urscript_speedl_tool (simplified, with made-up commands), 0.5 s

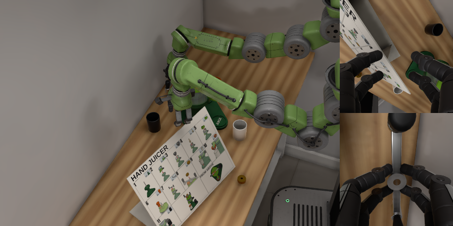R -94 1485 1584, -19 98 7, -90 -21 38, 9, tips 19 -12 146, 18 13 146, -18 12 146, -18 -13 146. L -67 1246 1130, -12 98 17, -30 -20 93, 42, tips 18 29 147, 18 -29 147, -18 -29 147, -18 29 147. Base. Camera 1572, -6 74 67, 100 8 0

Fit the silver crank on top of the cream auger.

right: speedl(in_tool([0.001, 0.017, -0.090, 0.00, 0.00, 0.00]), a=5)
right: rq_move(255)
right: set_thumb([0.000, 0.000, 0.000])
right: set_index([0.000, 0.000, 0.000])
right: set_middle([0.000, 0.000, 0.000])
right: set_ring([0.000, 0.000, 0.000])
left: speedl(in_tool([0.004, 0.017, -0.089, 0.00, 0.00, 0.00]), a=5)
left: rq_move(169)
left: set_thumb([0.000, 0.000, 0.000])
left: set_index([0.000, 0.000, 0.000])
left: set_middle([0.000, 0.000, 0.000])
left: set_ring([0.000, 0.000, 0.000])
set_base([0.000, 0.000, 0.000])
